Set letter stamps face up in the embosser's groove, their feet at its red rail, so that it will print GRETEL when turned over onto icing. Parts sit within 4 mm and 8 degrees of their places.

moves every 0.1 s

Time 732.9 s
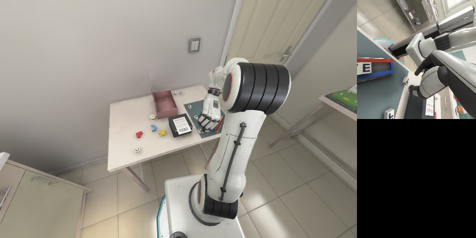C549 R535646359457590493516499401024t522535677i522599678m509562606r486557594l470556585e539541305

R500517500
R500516499
R500512499
R501507499
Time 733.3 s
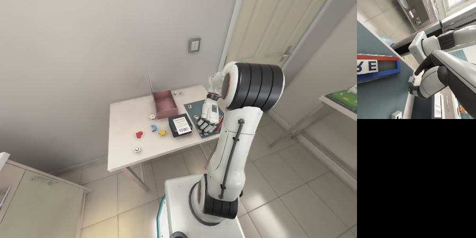C549 R535654359457590493515499401024t522535677i522599678m509562606r486557594l470556585e539542308

hold
R500500499
hold
hold
Rt500502500i500496500
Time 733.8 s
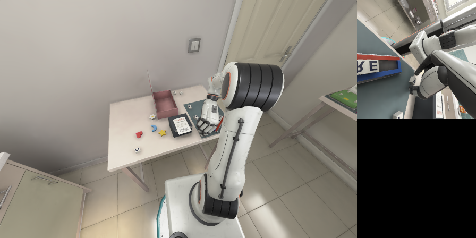C549 R535654359457590493515499401024t522535677i522598678m509562606r486557594l470556585e539542308

Rt500508500i500490500
Rt500512500i501487500
Rt499511500i500493499
Rt499503500i500495499
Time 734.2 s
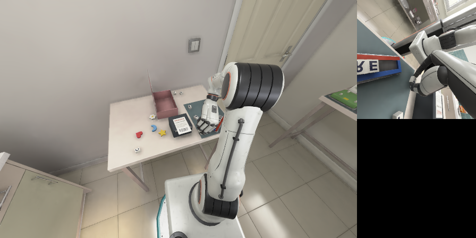C549 R535654359457590493515499401009t521545677i522588678m509562606r486557594l470556585e539542308

Rt500500499i500495499
Rt501503498i501491498m500500497r500500497l500500498
Rt502509497i502489497m500499495r500500496l501500496
Rr500500496
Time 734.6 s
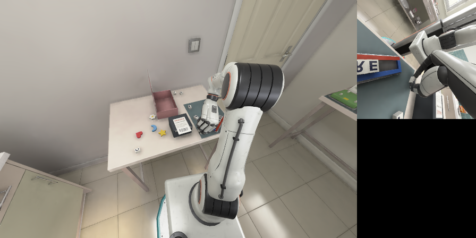C549 R535654359457590493515499401009t522543676i522585678m509561602r486557591l470556582e539542308

Rt501511498m500500495r500500496l501501496
Rm500500495r500500496l501501496
Rr500500496
Rm500500496r500501496l500501497
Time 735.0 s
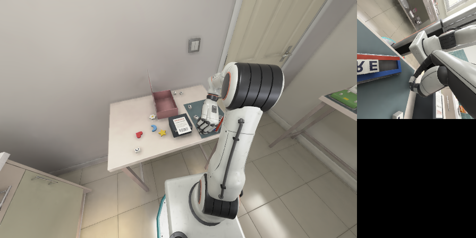C549 R535654359457590493515499401008t522544677i523585678m509561597r487557586l471557577e539542308

Rt501510497m500500496r499501496l500500497
R501495500m500500496r499501496l500501497
R501491500m500500496r499501497l500501497
R502489500500498500500
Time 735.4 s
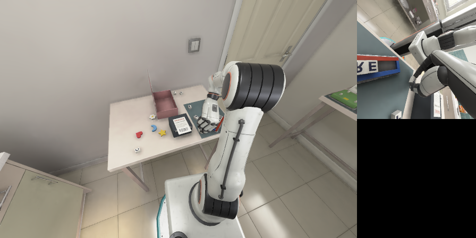C549 R535652360457590493515499401008t522544676i523585678m510562592r486558581l469558574e539542308

R505489501500496500500m500501497r500502498l500501498
R511493505501491500500
R517496508501486500500m499502498r500502499l500501499
R524496513500481500500
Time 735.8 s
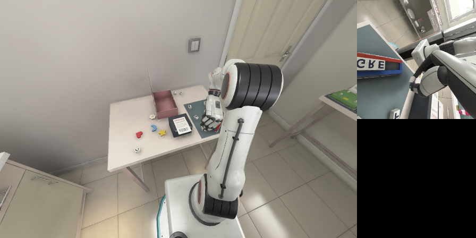C549 R541649362458590487531501405009t522544676i523585678m509563589r486560580l469559572e539542309

R531494517500476499500r499502499
R534493519500473499500
R534492520500473499500
R532488519500474499500
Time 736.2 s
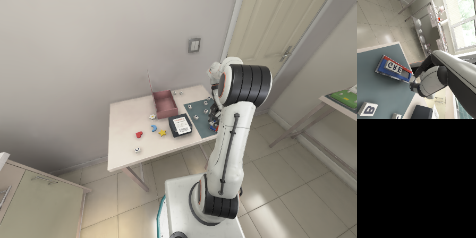C549 R556646370466589471565500424009t522544676i523585678m509564589r485561579l469560572e540546315

R528485518500476499500
R519489513500483499500
R511498507500490499500
R506505503501494499500
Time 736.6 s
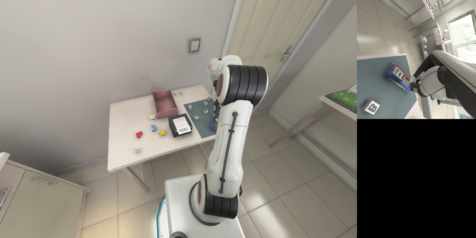C549 R564643375473589464581500441009t522544676i523585678m509564589r485561579l469560572e539548317

R503509501501497499500
R501509500
R501507499
R501504499
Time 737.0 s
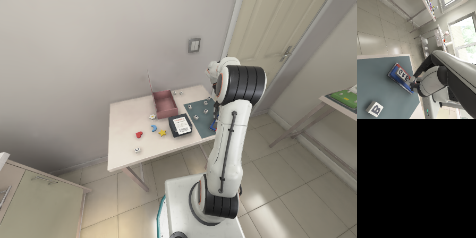C549 R565647375474590464582500442009t522544676i523585678m509564589r485561579l469560572e539548318

hold
hold
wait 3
R500499498
hold
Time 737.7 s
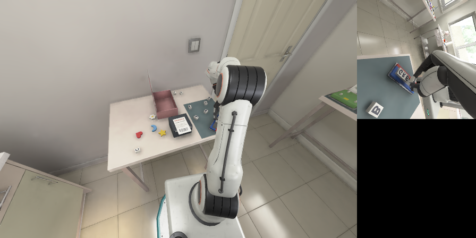C549 R565647375475590464581500442009t522544676i523585678m509564589r485561579l469560572e539548318

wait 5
R500500499
R499501498
R499503498500499500500
R499504498
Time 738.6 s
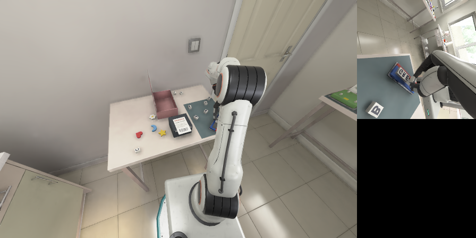C549 R565648375475590464582500443009t522544676i523585678m509564589r485561579l469560572e539548318

R500504499
R501504501
R502503503
R502503502
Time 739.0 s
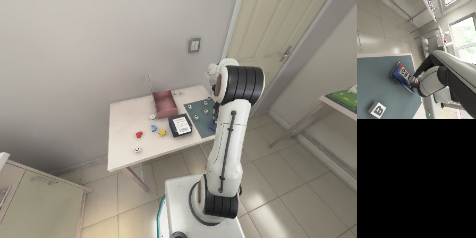C549 R565650375475590463582500443009t522544676i523585678m509564589r485561579l469560572e539549320

R502503500
R501504499t503510498
R501505500
R500504500
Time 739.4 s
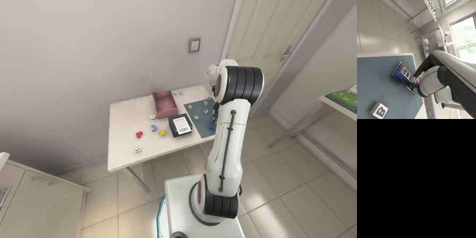C549 R565652375475590463582500443009t521544676i522585678m509564589r485561579l469560572e540550321

R500499499
R501499499
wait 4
R500499499
hold
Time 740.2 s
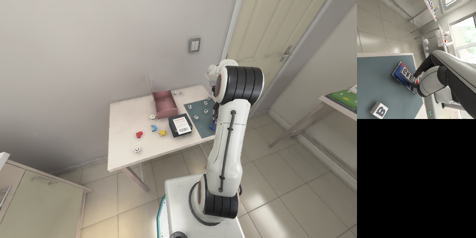C549 R565651375475590464582500443009t522544676i523585678m509564589r485561579l469560572e539550320

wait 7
Rt501507498i500494498r501500500l500500501
R501499500t500502500i500499500l499500500
R502500500t500499500i500501500
Rt500499500i500501500
Rt501498500i500502500r499500500l501500500
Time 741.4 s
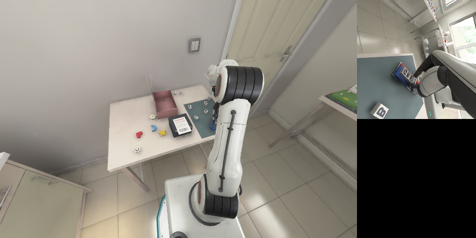C549 R565651375475590464582500443012t521541677i522586678m509564589r486561579l467560572e540550320

R500499499t501498500i500503500
Rt501495500i499508500m500500503r499499502l502498503
Rm500496506r500496505l501499504
Rt500498500m500500508r500497509l501498504
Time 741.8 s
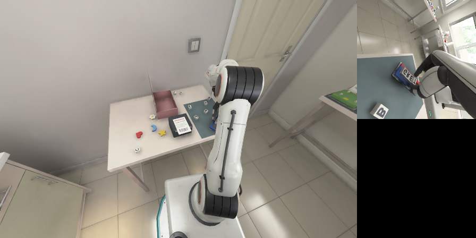C549 R565651375475590464582500443020t522537677i522594678m509563592r486559582l469558574e540550320

Rt500501500m500497508r500499505l501498508
Rm500500510r500500503
Rm500500507r500500503l501499506
Rm500502505
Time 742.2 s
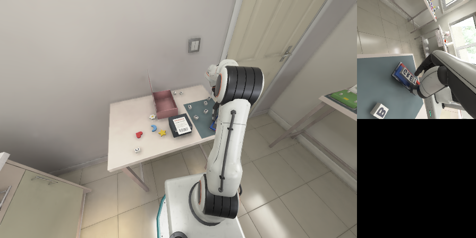C549 R565651375475590464582500443019t522538677i522596678m509561603r486557589l469556582e539550320

Rr500500503
Rr500500503l501500501
R500499499t500497500i500502500r500500503
R500497499503500498500
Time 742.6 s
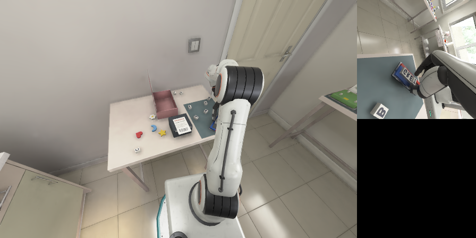C550 R565651375475590464582500443021t522536677i522597678m509562605r486557593l470556584e539550320

R499494498506500496500
R497491497509500494500
R496490498511500492500
R492490499512500491500
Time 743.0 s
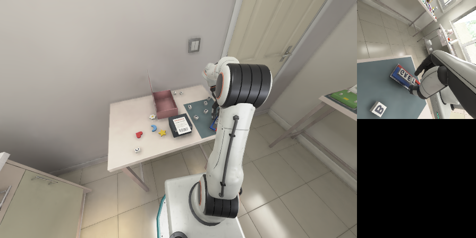C549 R565648376485596477582500443023t522535677i522597678m509562605r486557593l470556584e537544312

R489491500513500491500
R485493501513500491500
R484496502513500491500
R485499502512500491500
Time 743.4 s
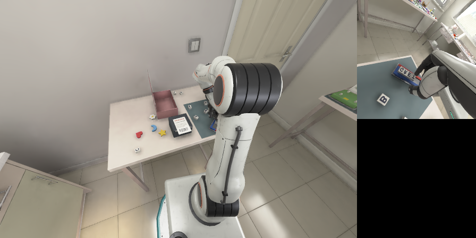C549 R559647378499600497582499443023t522535677i522597678m509562605r486557593l470556584e533539302

R489501501511500492500
R493502500510500494500
R497503499507500496500
R499504499
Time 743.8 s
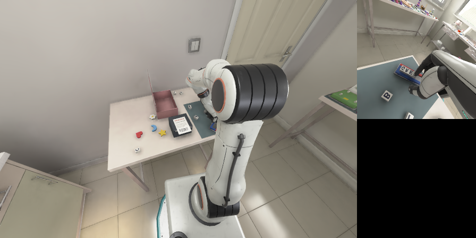C549 R557648379508599510582499443023t522535677i522597678m509562605r486557593l470556584e531537297

R501506499
R501507498
R501508498i499502500
R500509498
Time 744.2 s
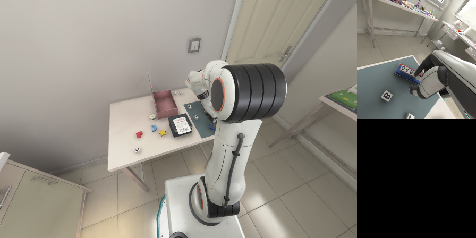C549 R557649379508599510582499443023t522535677i522596678m509562605r486557593l470556584e530537297

R499511498500500501500
R499514497i499503501
R499516497
Ri499504502
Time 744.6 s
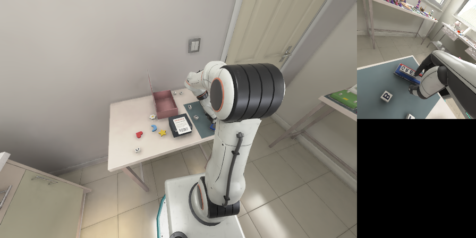C549 R557650379510599510582497443022t522535677i522595677m509562605r486557593l470556584e530538298

Ri499505502
Ri498506502
hold
R500513498i498507502
R501506498
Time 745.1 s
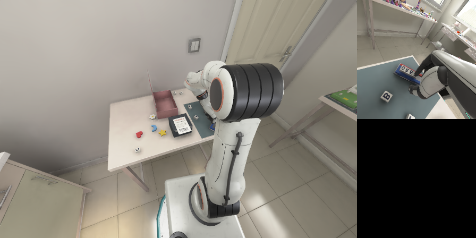C549 R557649379510599509582497443023t522535677i522596677m509562605r486557593l470556584e530538298

R502499498i498508502
R502495498
R502492499
R501489502500498501500i500498500
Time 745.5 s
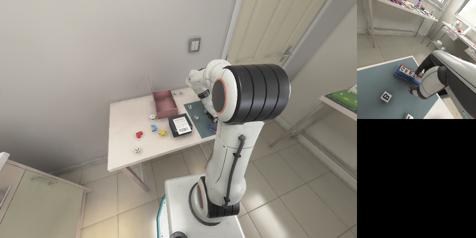C549 R557647378508599509582499443026t522535677i520603679m509562605r486557593l470556584e531537296

R501490506500495501500i501496499
R502492513499490501500i501496499
R503495522498484501500i501497499
R504499531497478501500
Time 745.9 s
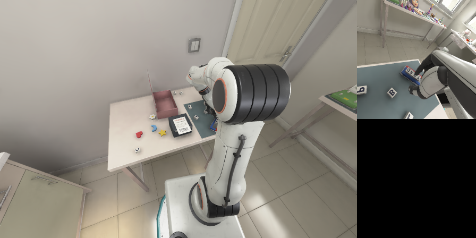C549 R558644386505600508592499460024t522535677i522599678m509562605r486557593l470556584e531537296

R505500537497474501500i500499500
R505496540497472501500
R505492541497471501500
R505491540497472501500
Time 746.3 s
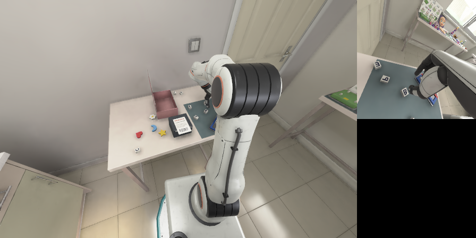C549 R560643403500600502600500501024t522535677i522598678m509562605r486557593l470556584e531539301

R505492540498472500500
R504495540498472500500
R503497539498472500500
R503498540498471499500
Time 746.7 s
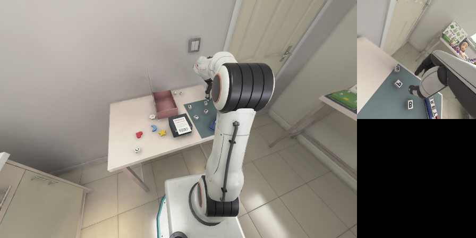C549 R562641421501600495591502542024t522535677i522598678m509562605r486557593l470556584e533541306

R503498538499472498500
R503497535499473498500
R502497532500475499500
R502499525501480499500
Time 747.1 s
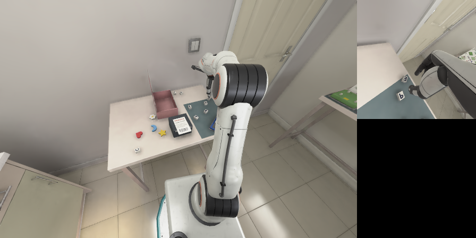C550 R563640435505600492567502574024t522535677i522598678m509562605r486557593l470556584e535545313

R501502517501486499500
R500504508501492500500
R500505504501496500500
R500505501
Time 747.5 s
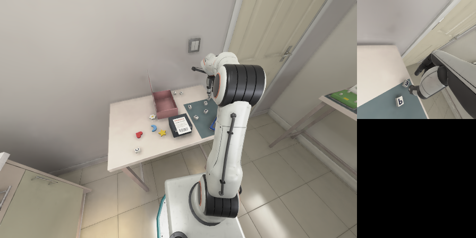C549 R563643439507599493559502581024t522535677i522598678m509562605r486557593l470556584e536546315

R500504500
R500502499
hold
hold
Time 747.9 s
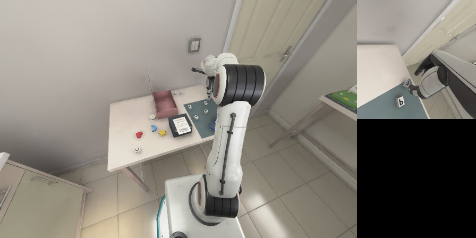C549 R563644439507600493559501581024t522535677i522598678m509562605r486557593l470556584e536546316

R499502499
R499506500500499500500
R498512500
R498517499
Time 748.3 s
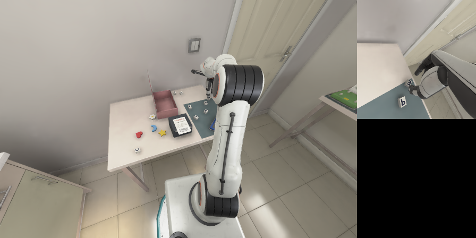C549 R563648440507600493558501581024t522535677i522598678m509562605r486557593l470556584e536547317

R499518499
R500515499
R500511499
R500507499
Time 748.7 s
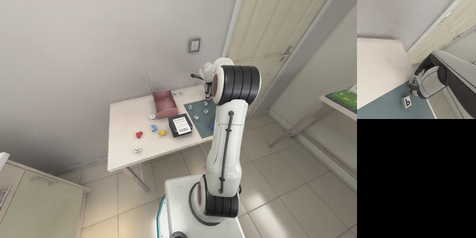C550 R562654440507600493558501581024t522535677i522598678m509562605r486557593l470556584e536548319

R500503499
hold
R500499499
hold
Rt500503500i500497500
Rt500509500i500491500
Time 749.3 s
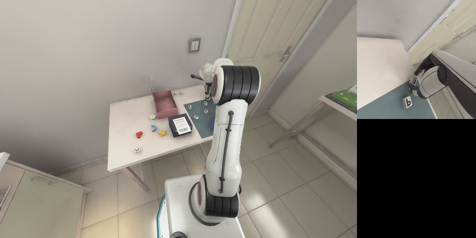C550 R562655440507600493558501581022t522536677i522597678m509562605r486557593l470556584e536549319

Rt499512500i500488500
R500499499501501500500t500502499i500498499
Rt500506498i500494498m500500499r500500499l500500499
R500499499500500500500t501509498i501491498m500500495r500500496l500500496
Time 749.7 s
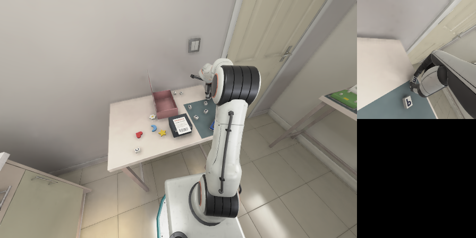C549 R562655440507600494559501581009t522544676i522588677m509562604r486557593l470556584e536548319

Rt501511498i501490498r500500496l501500496
Rm500500495r500500496l501501496
R500499499m500500496r500500496l501501496
R500495499m500500496r500501496
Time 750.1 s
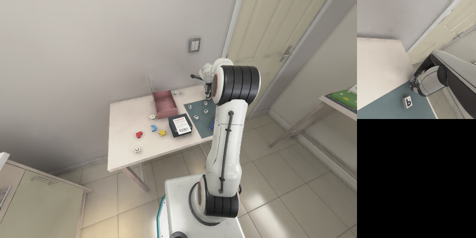C550 R562655440507600494559501581008t522545676i522587678m509563598r486557587l470557578e536549319

R500491498500499500500m500500496r500501496l500501497
R501487496500497501500m500500496r500501496l500501497
R501487494499495501500m500500496r500501496l500501497
R501488488498490501500m500500496r499501496l500501497
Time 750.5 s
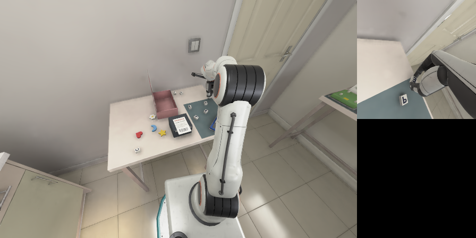C550 R563650438507600493553502585008t522545676i522587678m510563593r486558582l470558574e537547316

R501491482498485502500t500509498m500501496r499501497
R502493476498481502500r499502498l500501498
R501494472498479502500
R499494470498479501500
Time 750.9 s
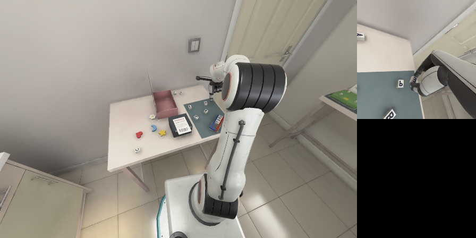C549 R563647427507599492527506596008t521546676i522587678m510564590r485560580l469559572e539541306

R498492469498480501500
R497492468499480501500
R496491468499480501500
R496492467499481500500
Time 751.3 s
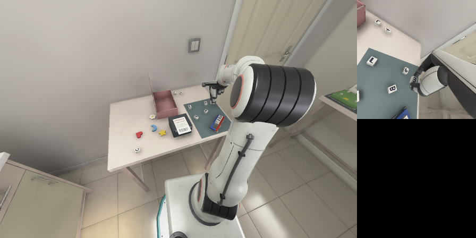C549 R561644414510599493497507600008t521546676i522587678m510564590r485560580l469559572e539537295

R496494466499481501500
R497496464499480501500
R497497463499480501500
R498499463499479501500
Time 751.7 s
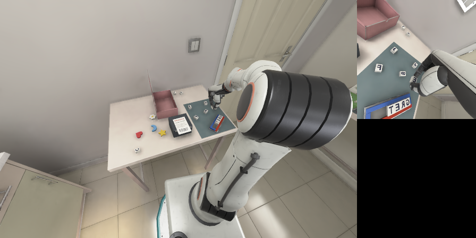C549 R560642399512599497467507594008t521546676i522587678m510564590r485560580l469559572e538534283

R499500462499478502500
R500499459500477502500
R500497457500476502500
R502496457500476503500
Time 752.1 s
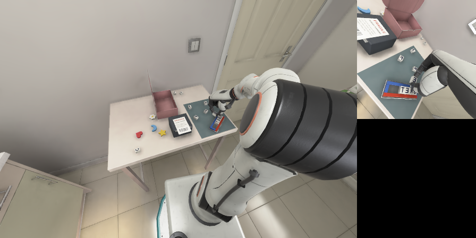C549 R560641382511599503436504577008t521546676i522587678m510564590r485560580l469559572e536533275

R503497460500477504500
R503501470500482503500
R503506481499489502500
R501510489498494502500
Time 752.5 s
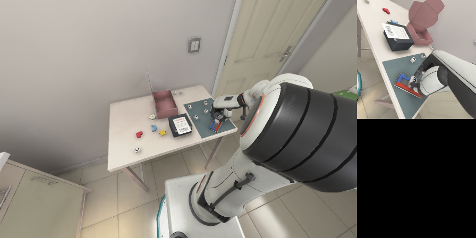C549 R561642371506599508420500560008t521546676i522587678m510564590r485560580l469559572e535533272

R500512494498497501500
R500510497
R500507498499499501500
R500504499
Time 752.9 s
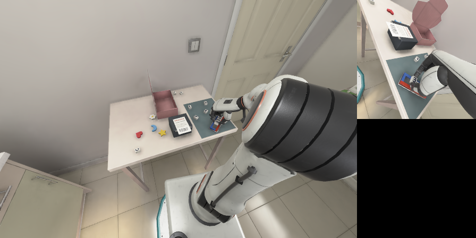C549 R561646370505600507419500558008t521546676i522587678m510564590r485560580l469559572e537533275

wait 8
R500500500
hold
hold
R500499500
hold
R500500500
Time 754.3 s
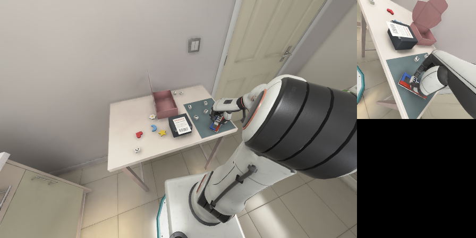C549 R561647370505600507419500558008t521546676i522587678m510564590r485560580l469559572e537533275

R501501500
R501503501
R500504501
R500504500
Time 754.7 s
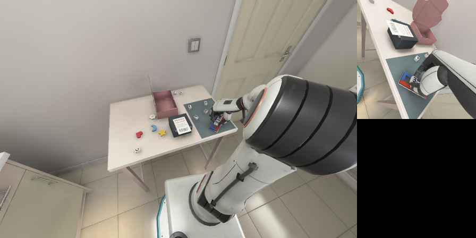C549 R561648370505600507419500558008t521546676i522587678m510564590r485560580l469559572e538533276

R501504501500499499500
R502504502
R501504502
R501503501
